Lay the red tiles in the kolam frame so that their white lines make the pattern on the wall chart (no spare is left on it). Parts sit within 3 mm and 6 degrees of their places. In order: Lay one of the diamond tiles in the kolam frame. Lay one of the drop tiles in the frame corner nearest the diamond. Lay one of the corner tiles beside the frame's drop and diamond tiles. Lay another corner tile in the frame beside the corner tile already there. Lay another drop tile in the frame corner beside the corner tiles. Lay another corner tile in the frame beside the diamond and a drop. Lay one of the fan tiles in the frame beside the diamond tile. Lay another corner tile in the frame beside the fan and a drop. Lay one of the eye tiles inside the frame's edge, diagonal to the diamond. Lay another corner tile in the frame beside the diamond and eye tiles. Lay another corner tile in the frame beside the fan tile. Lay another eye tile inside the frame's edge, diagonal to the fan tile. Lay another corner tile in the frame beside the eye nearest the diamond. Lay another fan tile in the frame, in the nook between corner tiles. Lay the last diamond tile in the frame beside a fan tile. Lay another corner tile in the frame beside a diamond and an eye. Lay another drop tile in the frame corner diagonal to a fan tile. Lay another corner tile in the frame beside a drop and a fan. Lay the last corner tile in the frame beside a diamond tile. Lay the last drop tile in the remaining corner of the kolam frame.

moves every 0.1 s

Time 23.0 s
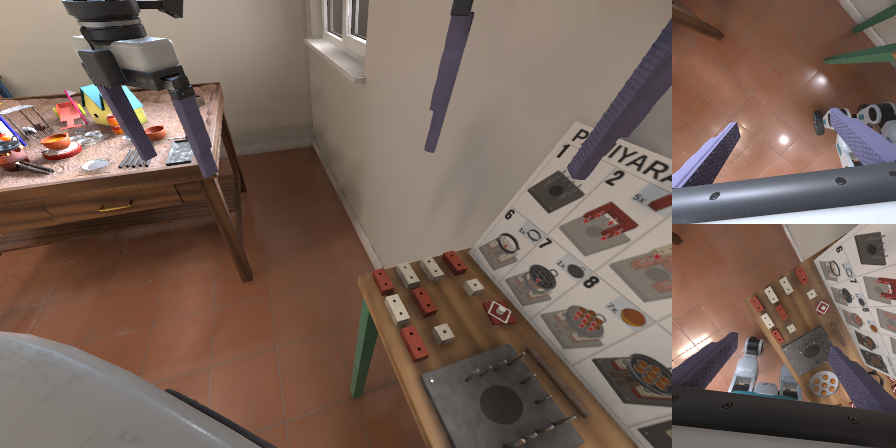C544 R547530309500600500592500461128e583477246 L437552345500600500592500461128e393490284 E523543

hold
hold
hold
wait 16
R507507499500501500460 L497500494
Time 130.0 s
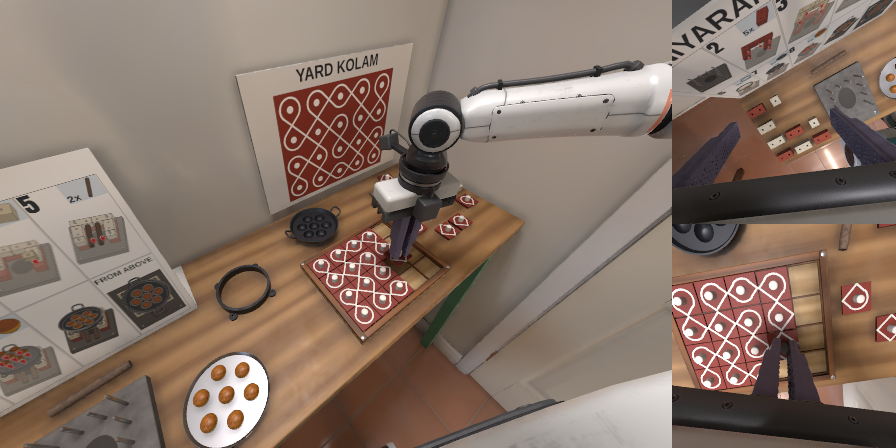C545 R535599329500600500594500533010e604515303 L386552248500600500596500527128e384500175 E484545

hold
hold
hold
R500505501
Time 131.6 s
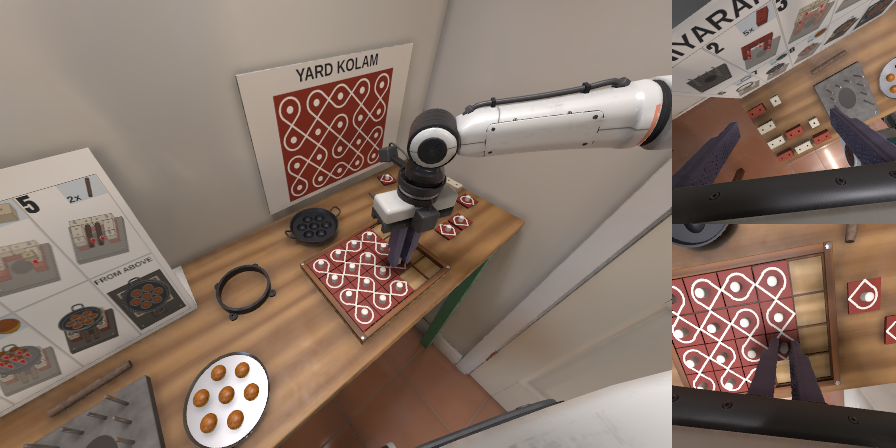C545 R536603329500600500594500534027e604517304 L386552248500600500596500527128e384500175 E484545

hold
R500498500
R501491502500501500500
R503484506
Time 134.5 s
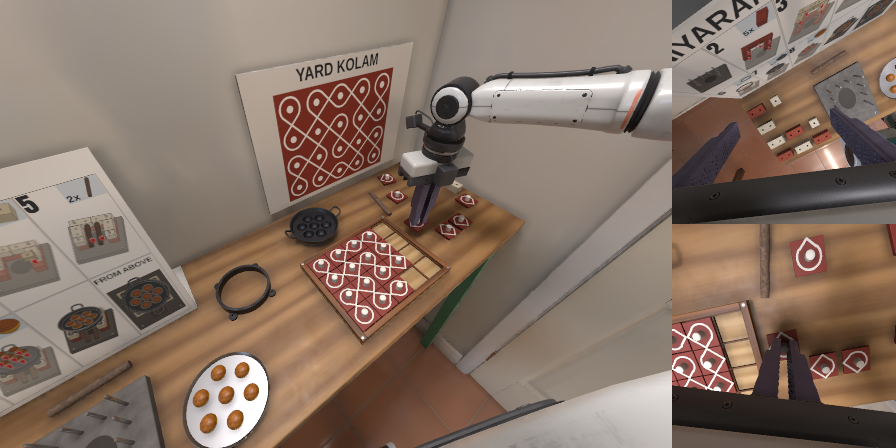C545 R551600355500600500595500530010e604518304 L386552248500600500596500527128e384500175 E484545

R494477473
R492483464
R490491459e511493490
R489497456e509494491
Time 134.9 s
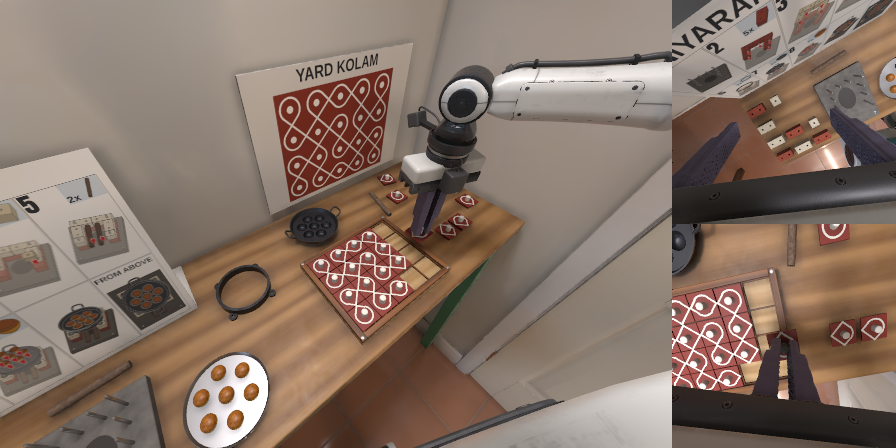C545 R548594341500600501595500530010e610515299 L386552248500600500596500527128e384500175 E484545

R489501455
R490506459
R491510465499500500500
R494514476
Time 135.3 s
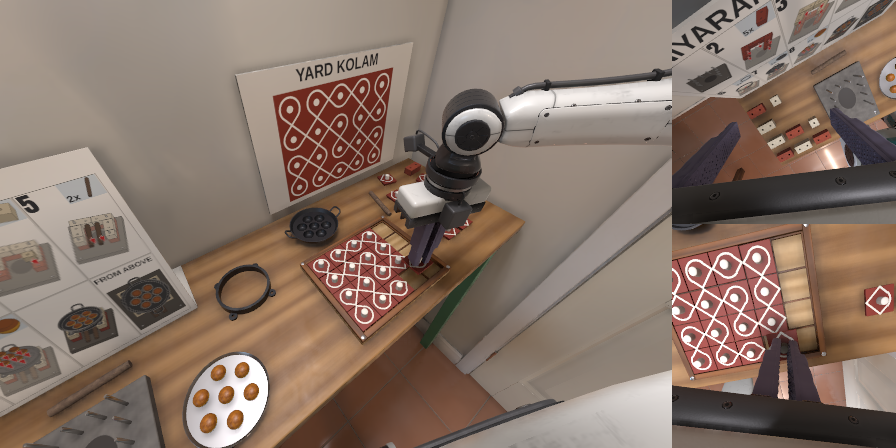C545 R543596323500600501595500530010e612515297 L386552248500600500596500527128e384500175 E484545

R497514486
R499509494
hold
hold
hold
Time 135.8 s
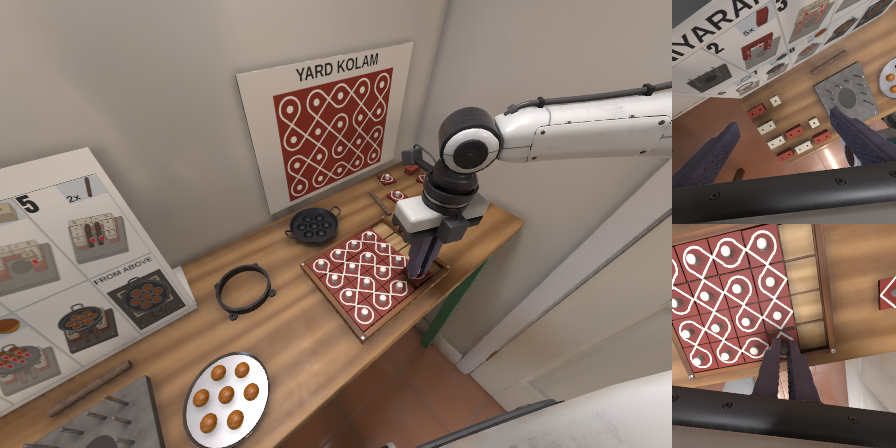C545 R542600320500600500595500530010e612516297 L386552248500600500596500527128e384500175 E484545

R500504500
R500508500
R500509500
R500508500
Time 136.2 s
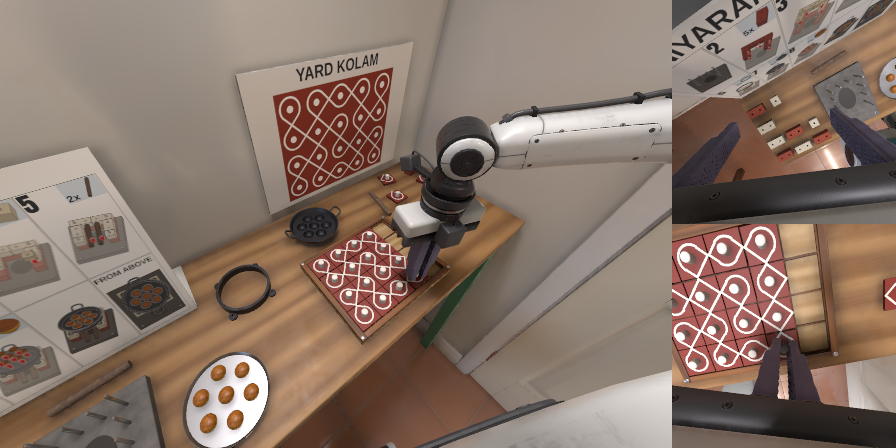C545 R542603320500600500595500530010e612517298 L386552248500600500596500527128e384500175 E484545

hold
R500501500
hold
hold
R500501500500500500530
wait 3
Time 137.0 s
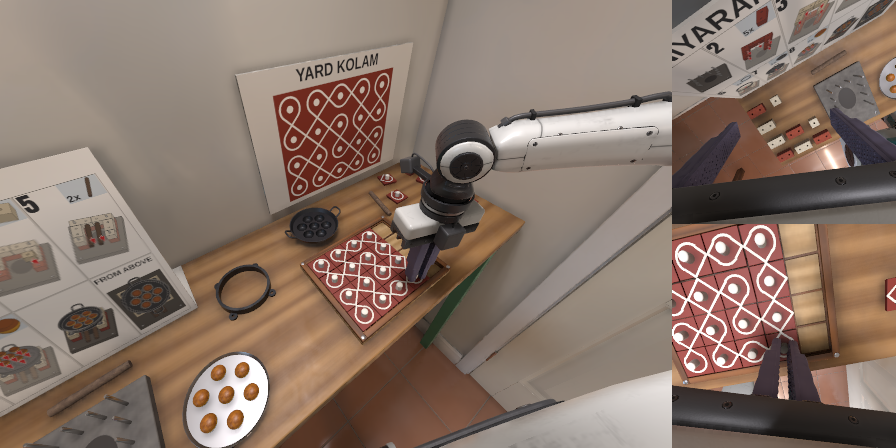C545 R542603320500600500595500530014e612518298 L386552248500600500596500527128e384500175 E484545

hold
hold
R501495502500501500500
R503486504500502500500e502491496
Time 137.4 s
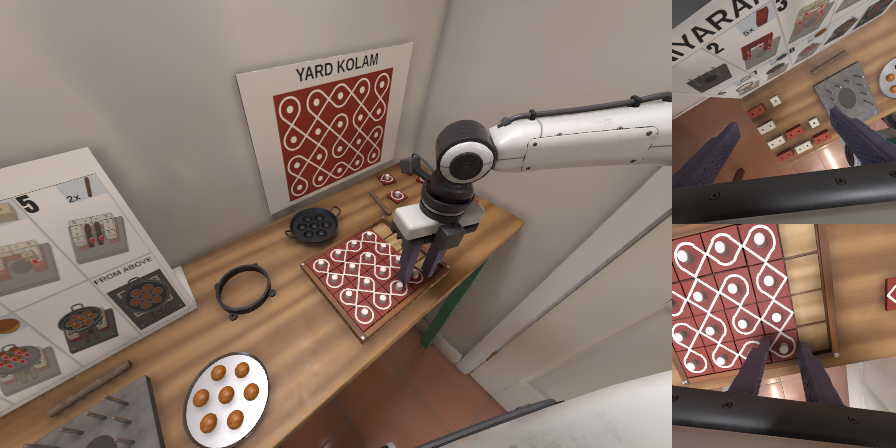C545 R543603320500600500596500529040e612518298 L386552248500600500596500527128e384500175 E484545

R509481512500505500500e504492494
R518483523500509500500
R526489532500512500500
R531494538500512499500
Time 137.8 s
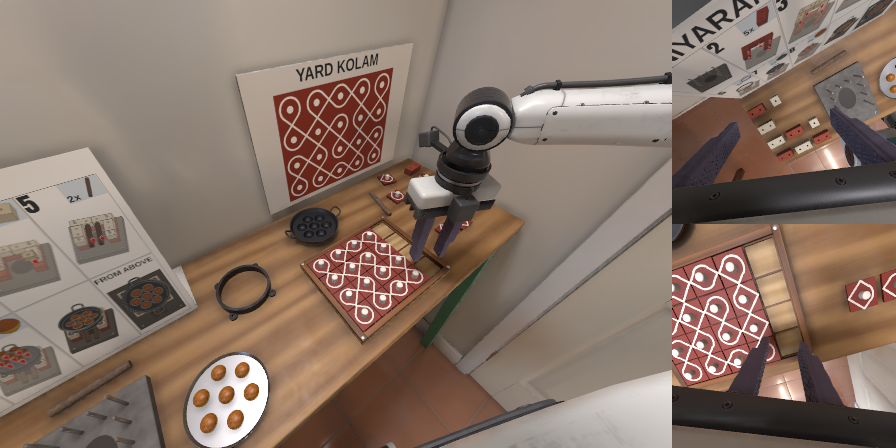C545 R550596329500600500599500517040e616517294 L386552248500600500596500527128e384500175 E484545

R533497541500512499500
R534499542500513500500
R534501543501513500500e498500502
R534501543501512499500
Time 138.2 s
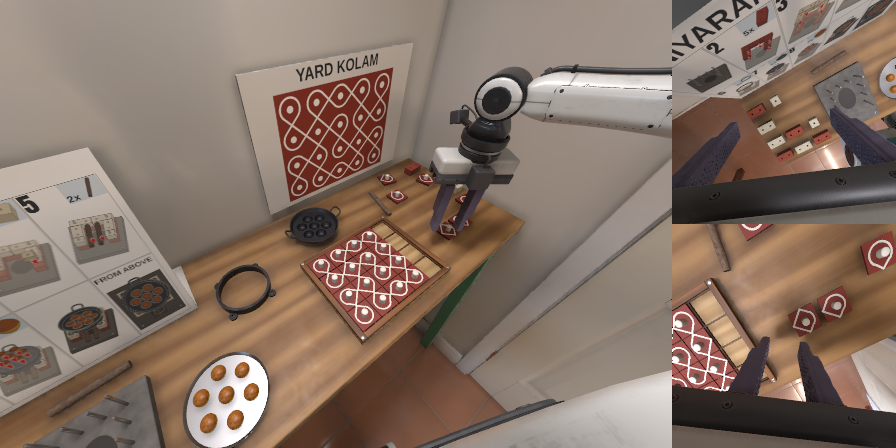C545 R565595347499600499600501498040e616518294 L386552248500600500596500527128e383500175 E484545

R534499543501512499500
R534500543501512499500
R534501542501512499500
R533503542501512499500
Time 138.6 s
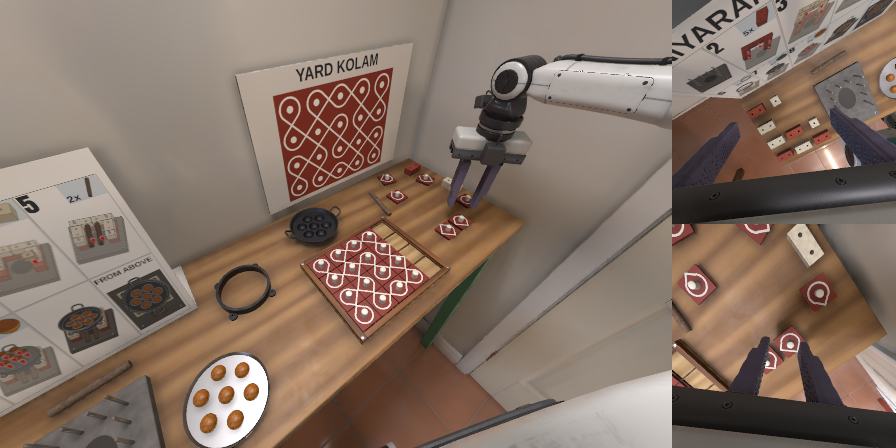C545 R578595364500600499598500482040e611519299 L386552248500600500596500527128e384500175 E484545

R530507540501512500500e476505519
R525512534501512500500
R518516524501509499500
R509519512501505499500
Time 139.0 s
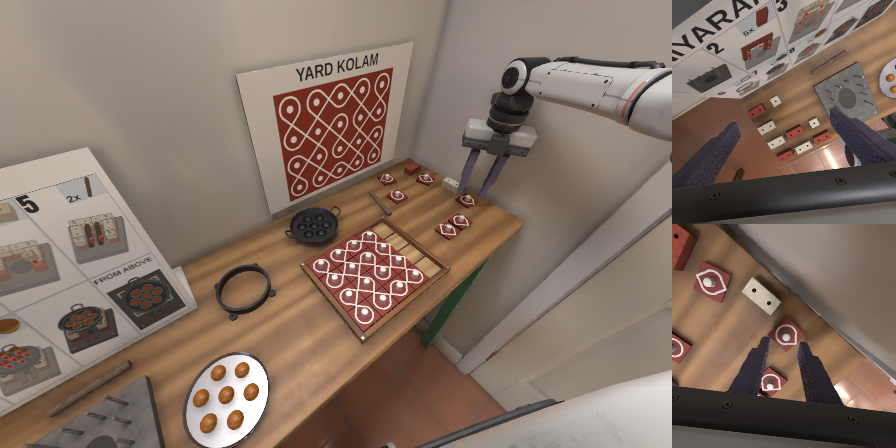C545 R590599379499600499593501464040e601523306 L386552248500600500596500527128e384500175 E484545

R502515505501503499500
R500507502
hold
hold
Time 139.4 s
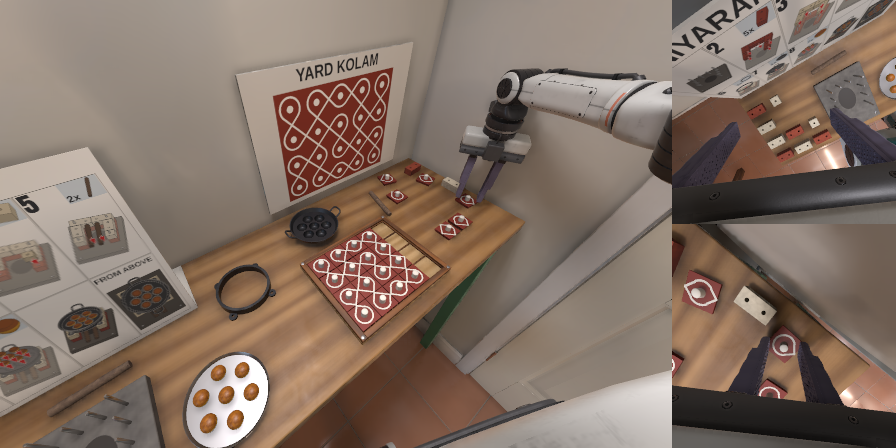C545 R592604381500600499592500461040e600525308 L386552248500600500596500527128e384500175 E484545

R500503500501500500460
R500505500
hold
hold
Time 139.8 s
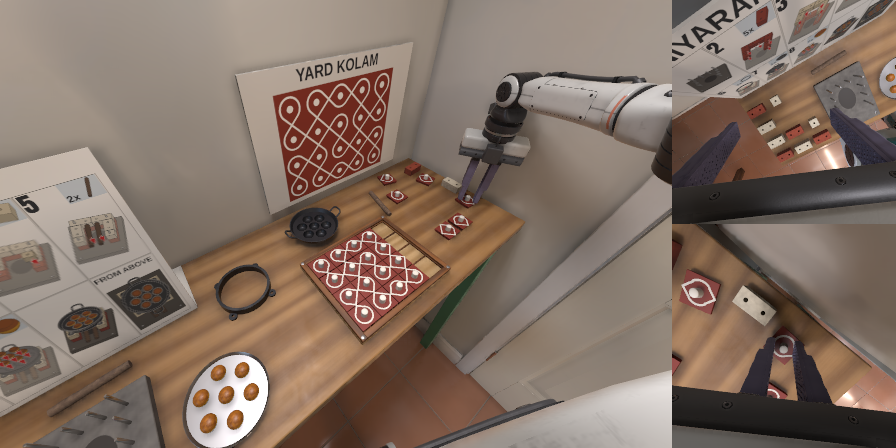C545 R592605381500600500592500461026e600526307 L386552248500600500596500527128e384500175 E484545

hold
hold
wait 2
R498490500500499500500
R495480498
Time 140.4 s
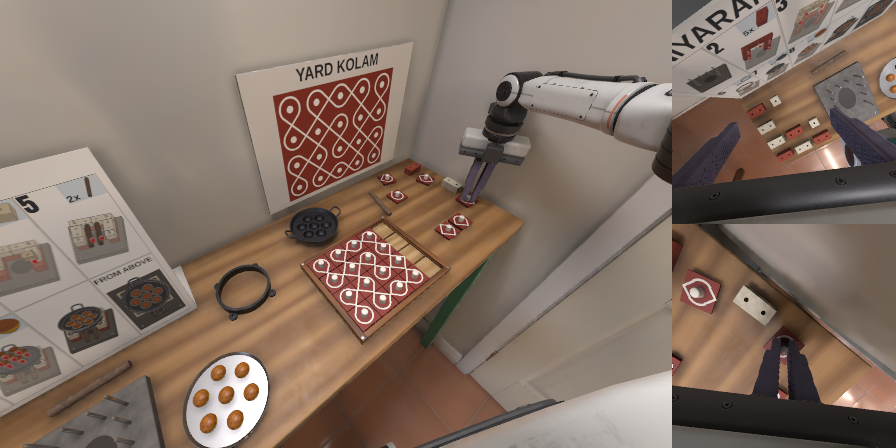C545 R591604381500600500592500461010e601525307 L386552248500600500596500527128e384500175 E484545

R485474493500499500500
R473476487499498500500
R461483481e504485495
R454492478500499500500e503487496
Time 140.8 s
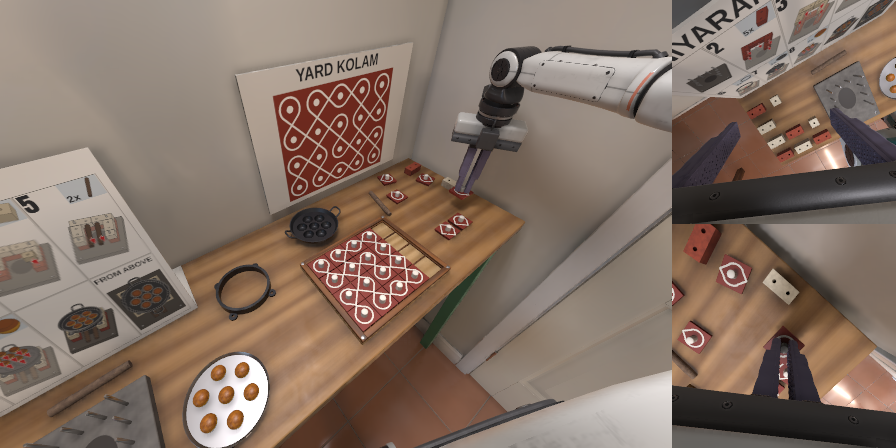C545 R580594376500600500593500463010e603519305 L386552248500600500596500527128e384500175 E484545

R451497477500499500500e499489498
R451499476499499501500
R451500476499499501500
R451500477
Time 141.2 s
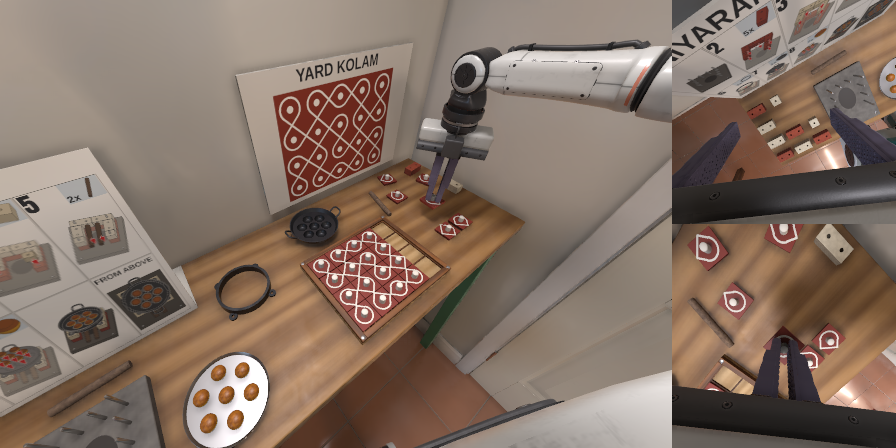C545 R559593366501600501594500465010e602516305 L386552248500600500596500527128e384500175 E484545

R450501477499498501500e484493507
R451502477
R457505480500499500500
R465510483500499500500
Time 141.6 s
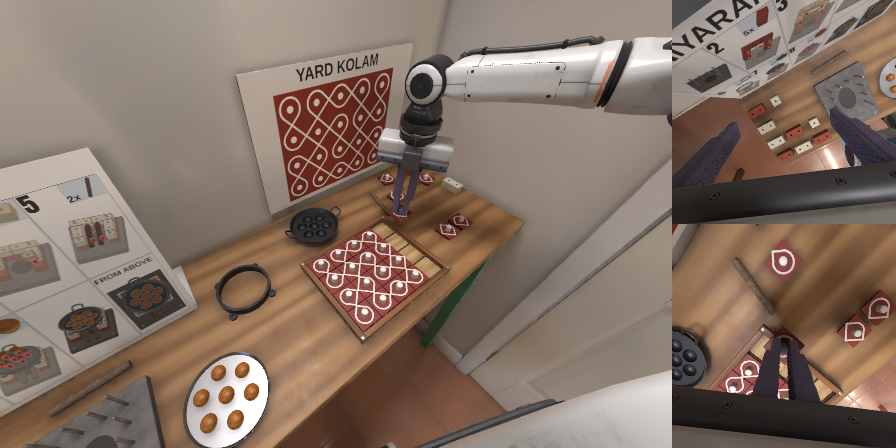C545 R538594356501600500594499466010e594513308 L386552248500600500596500527128e384500175 E484545

R477513489
R487514494500499501500
R495509497
R499503499
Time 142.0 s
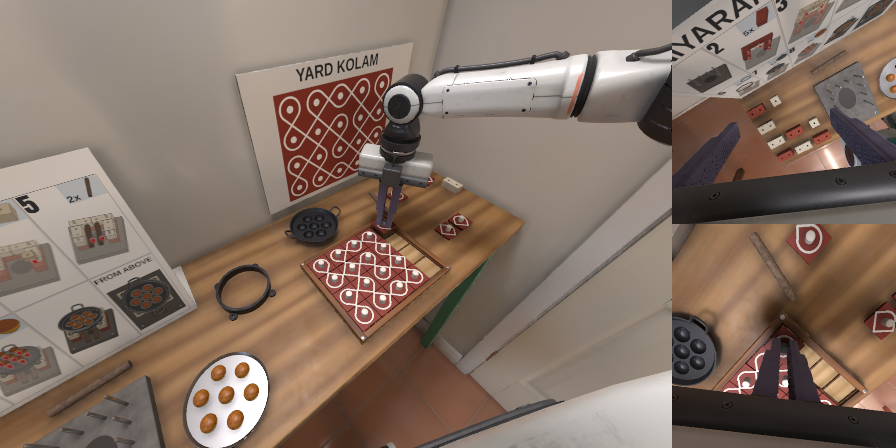C545 R531600353500600500595500468010e591515310 L386552248500600500596500527128e384500175 E484545

hold
hold
R500504500
R500508500
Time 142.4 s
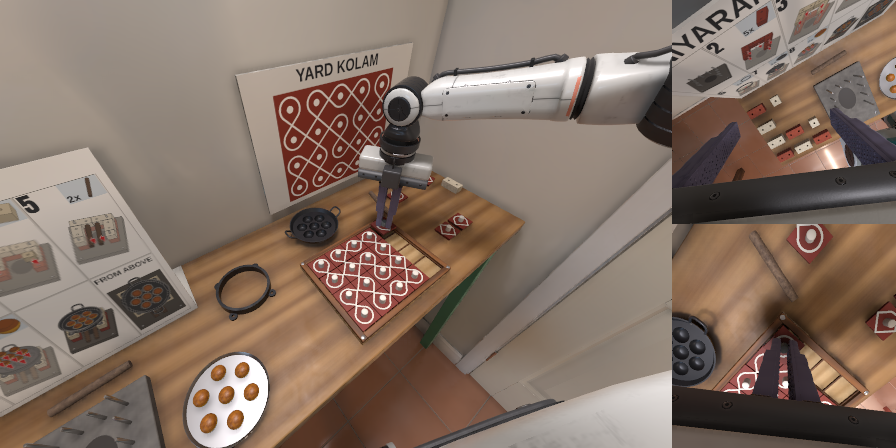C545 R531601353500600500595500468010e591515310 L386552248500600500596500527128e384500175 E484545

R500509500
R500507500e498500501
R500504500
hold
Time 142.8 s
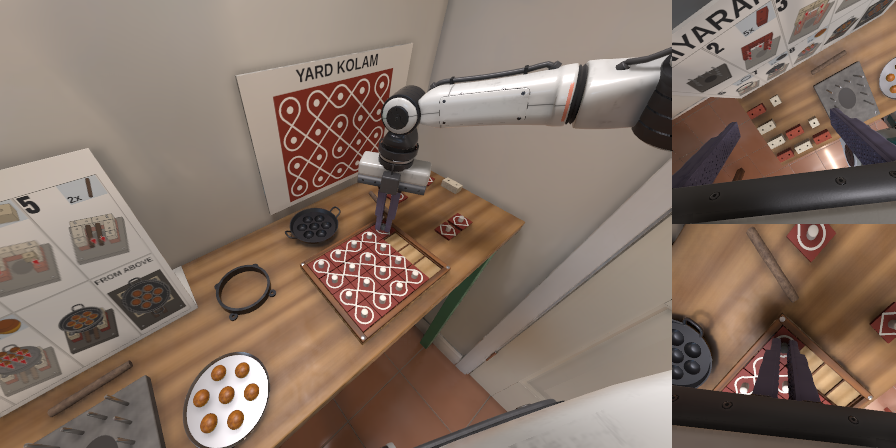C545 R531603353500600500595500468010e590516311 L386552248500600500596500527128e384500175 E484545

hold
R500501500500499500530
hold
hold
hold
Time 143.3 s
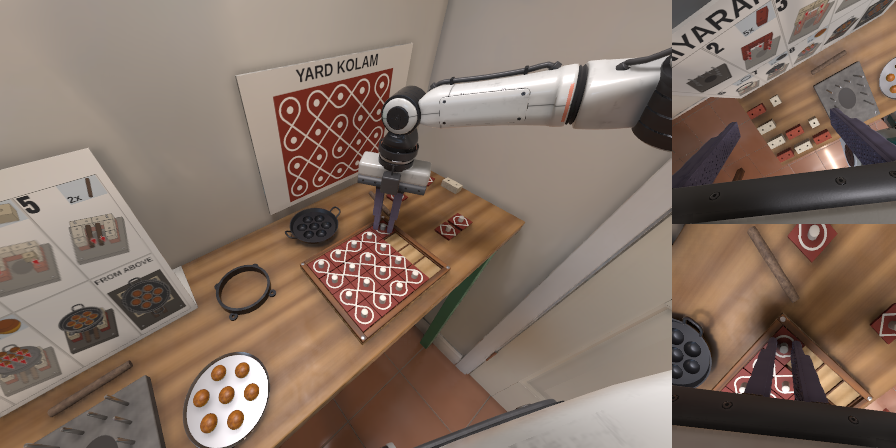C545 R531604353500600500595500469031e590516310 L386552248500600500596500527128e384500175 E484545

hold
hold
R501494502
R501485505501499500500
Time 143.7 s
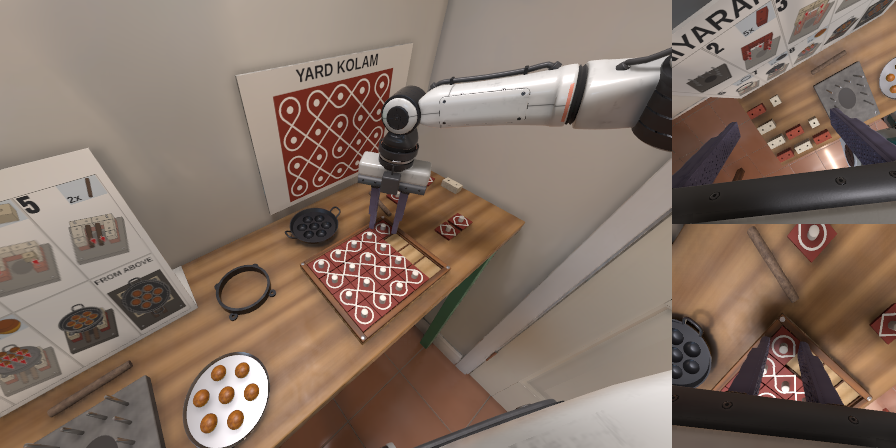C545 R531603353500600500595500469040e590516310 L386552248500600500596500527128e384500175 E484545

R502481515502495499500
R506484529504491499500
R508489541505489499500
R509494548506487498500e485503505
